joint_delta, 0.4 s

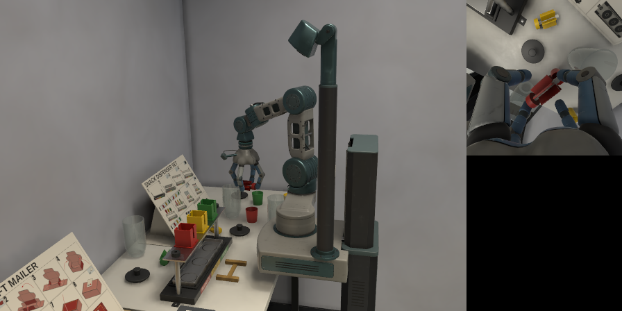R joints 89 -65 -6 127 1 59 75, 313 -281 201, 0 -1 -100, -17 -98 1, 72, tips 0 -46 158, 45 0 159, 0 46 158, -48 0 159. Torso joints 584. Base. Camera -183 1470 851, 29 -92 -28, -96 -29 -4

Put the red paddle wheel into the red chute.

R381443440489492573659499t500501499i494500499m500500499r505500499 B500500500
